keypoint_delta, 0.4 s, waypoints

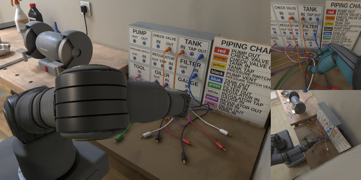R 124 427 630, -33 72 61, 83 -8 55, 17, tips 12 19 104, 13 60 105, 6 37 62. Base. Camera 550, 0 51 86, 100 1 0

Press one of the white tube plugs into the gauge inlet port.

R525520513446496423409496442t500500500m500500500 B500500500
